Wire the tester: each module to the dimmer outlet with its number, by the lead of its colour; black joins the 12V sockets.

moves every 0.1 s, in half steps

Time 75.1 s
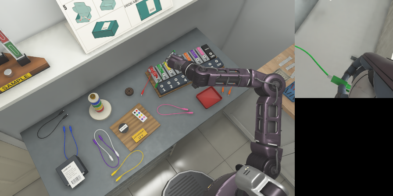C565 R527704395505541591400500505002t515528590i516546592m506538552r491537547l481536542e617686346

R417506477511502498500t502517490i503485489
R454504485t503519488i504483487
R482502492504500500500t502515492i503486491r500500499
Rt501512494i502489493
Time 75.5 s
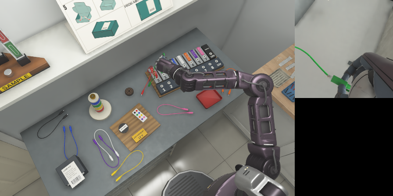C565 R518705393506538592400500506002t515528590i516546592m506538552r491537546l481536542e605685346

hold
hold
hold
hold
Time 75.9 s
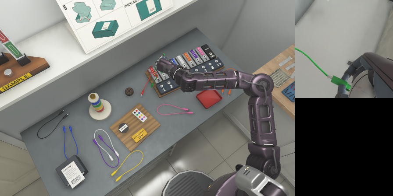C565 R518705393506537593400500506002t514528590i516546592m506538552r491537546l481536542e605685346

hold
hold
hold
hold
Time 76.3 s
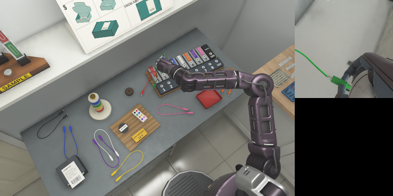C565 R518705393506537593400500506002t514528590i516546592m506538552r491537546l481536542e605685346

B502496508
B507488524
B513479543
B517472557
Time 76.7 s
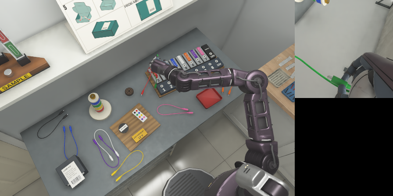C565 R509704391498537593400500498002t514528590i516546592m506538552r491537546l481536542e601685352

B519469563
B519469563
B516474553
B510482537
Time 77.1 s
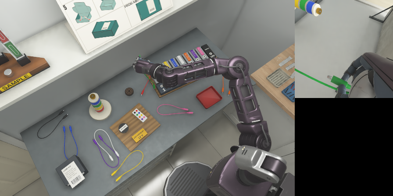C565 R490705391483538591402500482002t514528590i516546592m506538552r491537546l481536542e586685365

B504492516
hold
hold
hold
